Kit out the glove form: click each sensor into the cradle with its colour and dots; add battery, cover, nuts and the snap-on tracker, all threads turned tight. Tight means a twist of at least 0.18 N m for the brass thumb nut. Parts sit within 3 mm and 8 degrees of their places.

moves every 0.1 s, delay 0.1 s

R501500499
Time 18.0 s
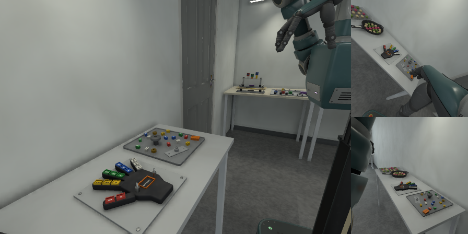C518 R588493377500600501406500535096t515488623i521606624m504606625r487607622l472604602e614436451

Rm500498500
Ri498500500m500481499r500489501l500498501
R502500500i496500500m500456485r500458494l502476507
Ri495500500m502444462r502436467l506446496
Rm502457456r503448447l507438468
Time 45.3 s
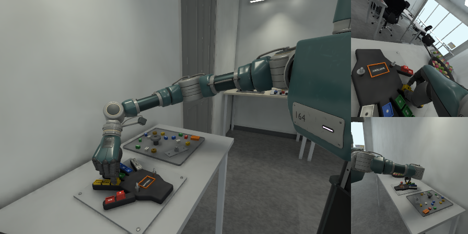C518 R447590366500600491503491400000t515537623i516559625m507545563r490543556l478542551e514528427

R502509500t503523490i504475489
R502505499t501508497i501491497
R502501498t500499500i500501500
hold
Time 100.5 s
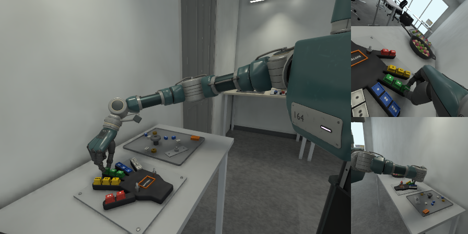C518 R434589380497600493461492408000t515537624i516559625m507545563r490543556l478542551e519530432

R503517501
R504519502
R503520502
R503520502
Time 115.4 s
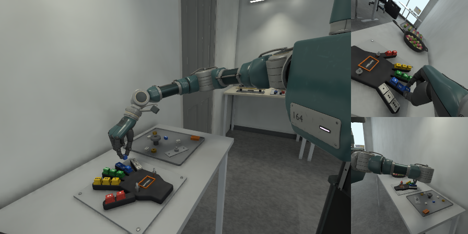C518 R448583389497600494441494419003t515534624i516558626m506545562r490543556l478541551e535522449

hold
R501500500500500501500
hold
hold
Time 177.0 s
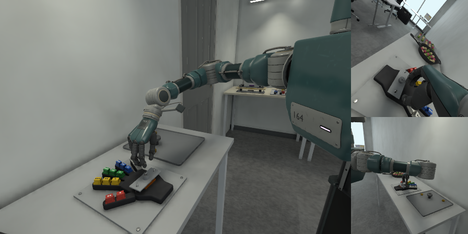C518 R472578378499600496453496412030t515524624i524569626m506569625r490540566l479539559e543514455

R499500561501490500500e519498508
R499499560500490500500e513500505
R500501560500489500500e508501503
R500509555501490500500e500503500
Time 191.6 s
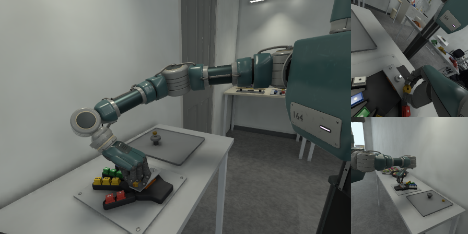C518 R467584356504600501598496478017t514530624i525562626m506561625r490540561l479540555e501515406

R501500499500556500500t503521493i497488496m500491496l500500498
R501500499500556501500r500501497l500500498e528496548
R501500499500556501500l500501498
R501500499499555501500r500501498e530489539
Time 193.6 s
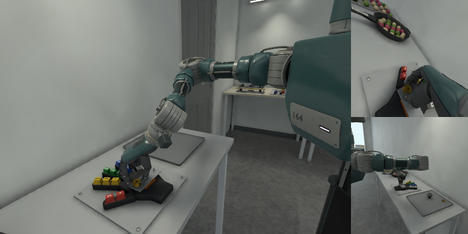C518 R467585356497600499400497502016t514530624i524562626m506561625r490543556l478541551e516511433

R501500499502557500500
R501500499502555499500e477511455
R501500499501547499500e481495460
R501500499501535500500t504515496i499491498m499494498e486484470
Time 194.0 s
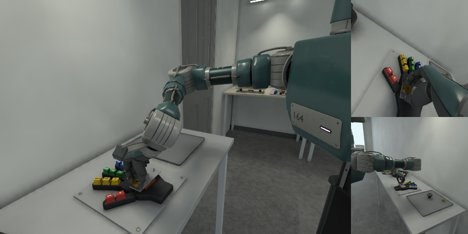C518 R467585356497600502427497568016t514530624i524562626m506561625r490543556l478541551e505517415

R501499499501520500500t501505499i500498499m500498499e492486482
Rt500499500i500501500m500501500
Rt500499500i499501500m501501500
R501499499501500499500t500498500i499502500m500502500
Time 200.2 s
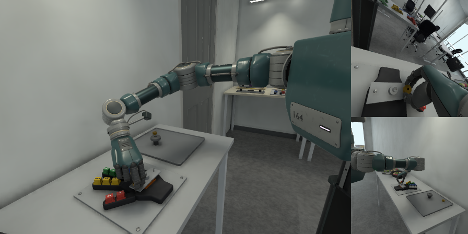C518 R467585356503600498541497409017t515529624i524561625m507562625r491540558l479540553e512513428

R500500498499545501500e518480523
R500500498499535500500m499489495r500502499l500501499
R500500498500530500500
R500500497500528500500e497461492
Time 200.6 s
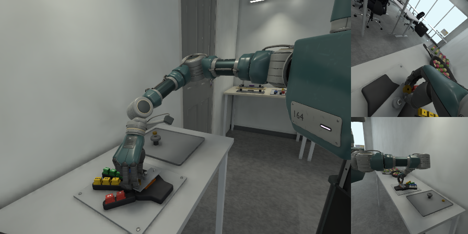C518 R467585356500600497476497403017t515529624i524561625m506561625r490541557l479541552e520505438

R500500497500523500500
R500499498500518500500e494466485
R501500498500515500500
R501500498500514500500
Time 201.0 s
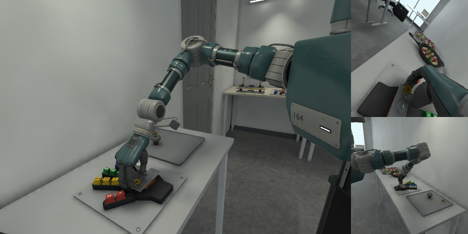C518 R467585356499600497444497417017t515528624i524560625m506561625r490542556l478542551e519490433

R501500498500515500500
R501500499500515500500
R501500499500515500500
R501500499501520500500
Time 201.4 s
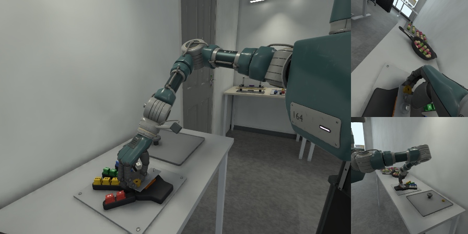C518 R467585356498600497428497430017t514529624i523560625m506561625r490542556l478542551e520495437

R501500499501533500500
R501500499500545500500e490525492
R501500499500552501500
R501500499501555501500e472515467
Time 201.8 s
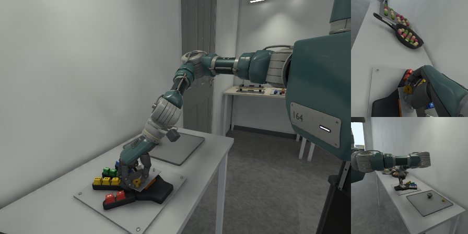C518 R467585356498600499405497469017t513529624i524560625m506562625r490542556l478542551e519505437

R501500500501556500500
R501500500501556500500e472515456
R501500500501557499500
R502500500501555499500t504520494i499493498e480512458
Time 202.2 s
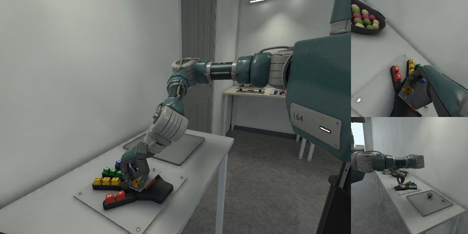C518 R467585356496600501412496548017t513529624i524560625m506561625r490542556l478542551e508511421

R502500499501547499500e483496461
R502500499501537499500t503515496i499495499m500492497e487487468
R502499499501521500500t500505499i499498499m500497499
Rt499499500i499500500m500501500
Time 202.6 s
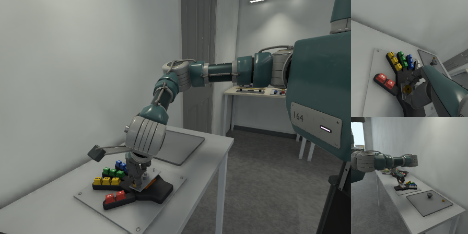C518 R467585356498600504463496593017t514529624i524561625m506562625r490542556l478542551e501511406

Rt499498500i500501500
Rt499498500i500502500m500502500
Rt500498500i500502500m500502500
Rt500495500i500506500m500506500r500499501l500499501
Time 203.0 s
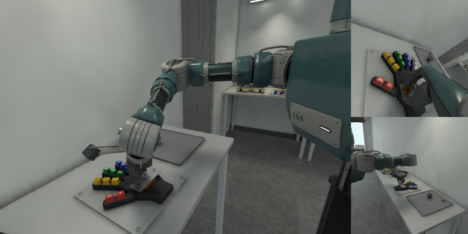C518 R467585356499600504469495595021t514526624i524562625m506563625r490542556l478542551e500511404

Rt501496500i500508500m500506500r500497503l500500503
Rt501498500i500506500r500498506l500499503
Rl501498506
hold
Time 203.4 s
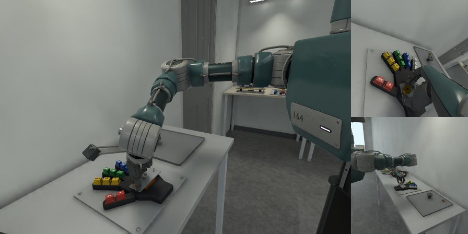C518 R467585356499600504468495595032t514523624i524570625m506570625r490540559l478541553e500511404

Rr500500502l500500503
Rr500500502l500500502
Rr500500502
Rr500500502
Rr500500502
Rl500500501e501506502
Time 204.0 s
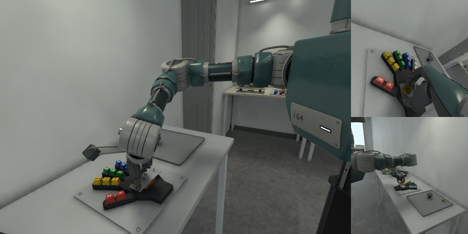C518 R467585356499600504468495595032t514523624i524570625m506570625r490540564l478539559e500511404

Re502515503
Re503517505
hold
hold
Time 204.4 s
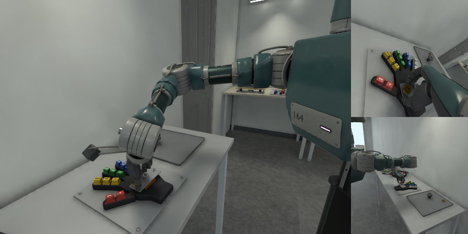C518 R467585356499600504468496595032t514523624i524570625m506570625r490540566l478539560e501516405

R500496499497487499500e502482510
R500493500494472497500e507474523
R501490501494458496500e513477535
R501492500495449496500e520489542
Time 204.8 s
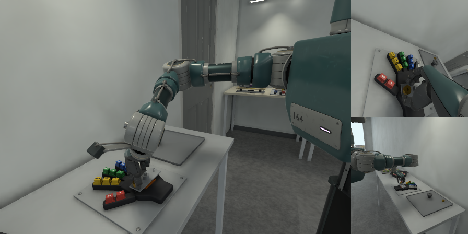C518 R467583356501600500450500587032t514523624i524570625m506570625r490540566l478539560e502510410

R500495498497445497500e523494542
R499498498499444499500e525494539
R500500498500444500500
R501500497499446500500e524493530
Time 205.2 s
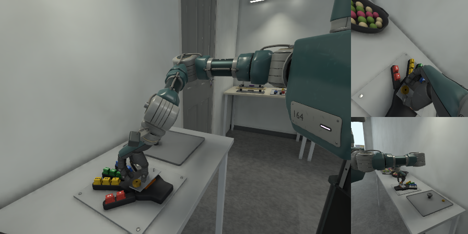C518 R467581356507600498407507536032t514523624i524570625m506570625r490540566l478539560e511506427

R501498498499450501500
R500499498499454501500e514488515
R501500498499459500500
R500499498499464500500
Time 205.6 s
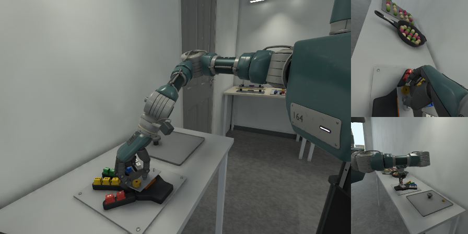C518 R467581356507600503409508460032t514523624i524570625m506570625r490540566l478539560e519502437

R500500499500467500500
R500500499500468501500
R500500499500468501500e498508499
R501499499500467500500
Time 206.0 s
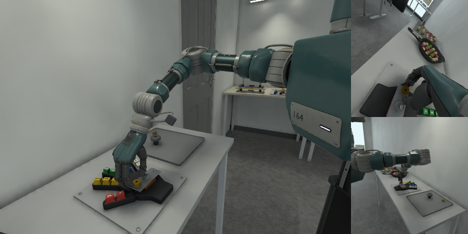C518 R467582356504600506446507416032t514523624i524570625m506570625r490540566l478539560e520500437

R502499498500466500500
R503500499500460500500
R502500499500453500500e483516481
R502500499500448500500
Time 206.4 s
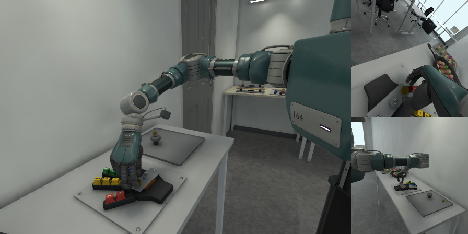C518 R467581356501600507496507400032t514523624i524570625m506570625r490540566l478539560e517507435

R502499498500445500500
R502499499500444500500e476507462
R502499500501444500500
R501499500501444501500e480499460
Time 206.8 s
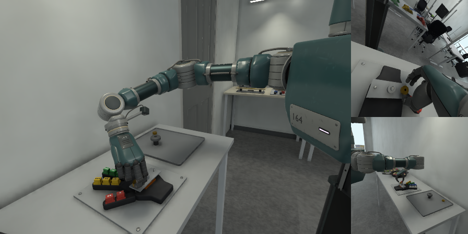C518 R467581356497600505568506427032t514523624i524570625m506570625r490540566l478539560e508512422

R501500500501444501500
R500502501501444499500e486498463
R500505501502444496500
R500507500503449494500t501504500i500495500m500495500e490499464
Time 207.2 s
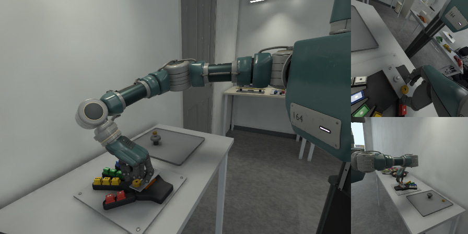C518 R467581356495600500600505501032t514523624i524570625m506570625r490540566l478539560e501511406

R500508499504458494500e494499471
R499506500503471496500t500504500m500495500e496500480
Rt500504500i500495500m500495500
R501500500501497500500i500495500m500495500
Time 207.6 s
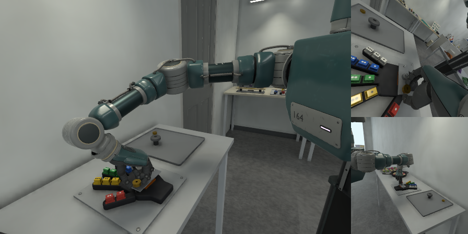C518 R467584356504600502581496559024t515527624i524566625m506565625r490540566l478539560e498511394

Rt500504500i500495500m500495500
Rt500501500i500499500m500499500
R501500499500508500500t501509498i499496499m500496498r500500499l501500499
R501500499500522500500t502517495i498493497m500493496r500500497l501500497
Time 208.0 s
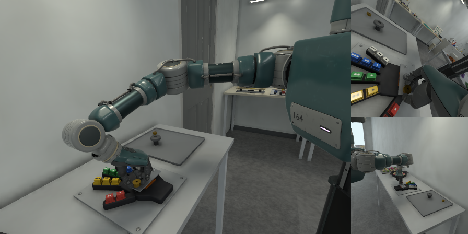C518 R467585356504600503579495561020t515527625i524563626m506562626r490540566l478539560e498511394

R501500499500538500500t502522493i498490496m500490495
R501500499501550501500r500500497e506508520
R501499500501557501500i499489497m499490496r500500497l500500498
R501499500500559500500t503521493l501500498e513505539
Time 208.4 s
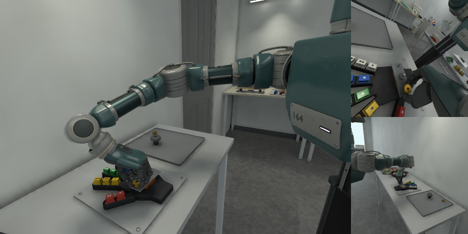C518 R467585356504600502599496514017t514530624i524562625m506561625r490540563l479540557e499515399

R501499499499560500500i498489497r500500497l501501498
R501499499499560500500m500490496r500500497l500501498e525501552
R501500499499560501500
R501500499500560501500r500501497l500500498e532494550
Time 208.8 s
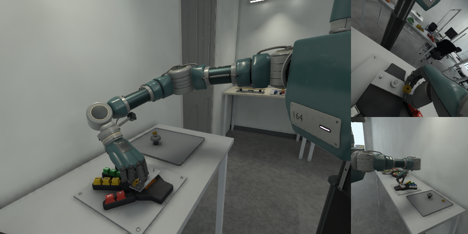C518 R467585356504600498574496432017t514530624i524562625m506561625r490540560l479540554e506516418

R501499499500556501500
R501499499499548500500l500501498e526487532
R501500499499543501500
R501500498500536501500r499501499
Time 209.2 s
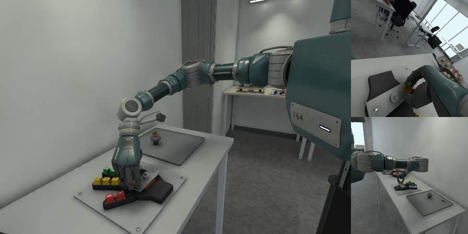C518 R467585356502600497502497400017t514530624i524562625m506561625r490541557l479541552e518512436

R501499498500528500500
R501499497499523500500e498471496
R501500497500521500500r500502499l500500499
R502499498500520500500e498481495
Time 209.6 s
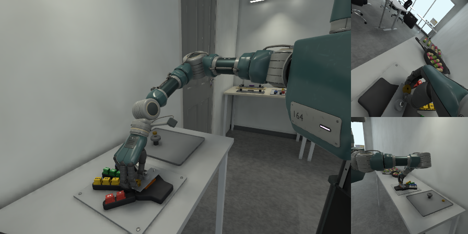C518 R467585356499600497458497410017t515529624i524561625m506560625r490541556l478542552e521502439

R502500498500521500500e504505505
R502500498500525500500e507523510
R502500498501530500500
R501500498501532500500
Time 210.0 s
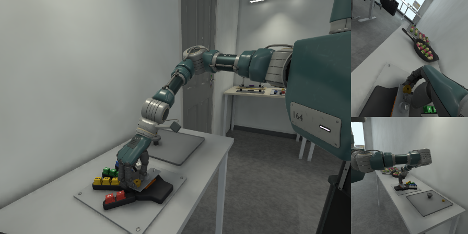C518 R467585356499600497431497428017t513529624i524561625m506560625r490543555l478542551e522501440

R501500498501536500500
R501500499501545500500
R501500499500554500500t505522493e477519474
R501500498501559501500
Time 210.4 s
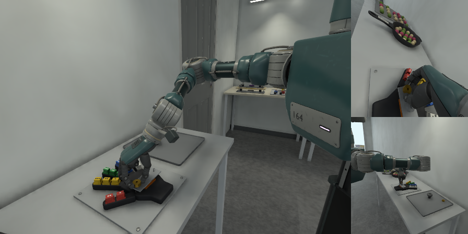C518 R467585356498600499403497474017t513529624i524561625m506561625r490543555l478542551e520511438

R501500498501560500500e468518455
R500500499501560500500
R501500499502558499500e475511453
R501500499502550499500e479496458
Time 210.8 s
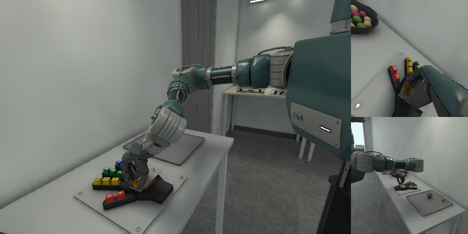C518 R467585356497600501418497557017t514529624i523561625m506560625r490543555l478542551e508519421

R501499499502538499500t504516496i499493498m500494498e484486467
R501499499501521500500t501505499i500498499m500498499e491487481
R501499499501508500500t500499500i500501500m500501500
Rt500499500i500501500
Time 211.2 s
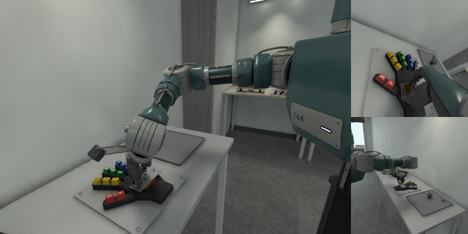C518 R467585356498600503460496592018t514528624i524562625m506561625r490543555l478542551e501515407

Rt500498500i500502500m500501500e499497498
Rt500498500i500503500m500502500
Rt501494500i500507500m500508500r500499502l500499501
Rm500508500r500498504l500499503
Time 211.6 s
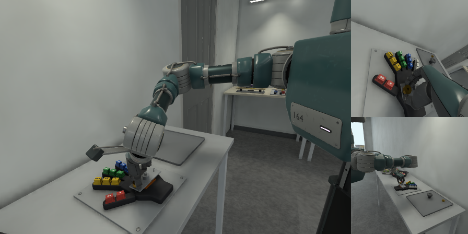C518 R467585356498600504462496592022t513526624i524563625m506563625r490543555l478542551e501514407

Rt501498500m500506500r500498507l501498506
Rt501501500i500502500m500502500r500500505
Rr500499503l501500502
Rr500500502l500500502
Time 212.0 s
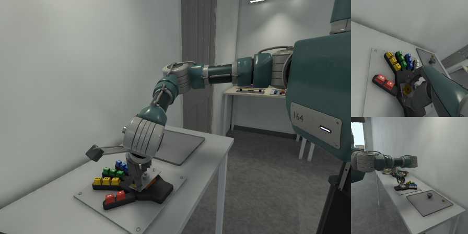C518 R467585356498600504462496592033t514522624i524570626m506571625r490541562l478539556e501514407

Rr500500502
Rr500500502
Rr500500502l500500502
R501498499499497500500
R501495499497485498500l501500501
R500493500495470497500r500499501l501500501
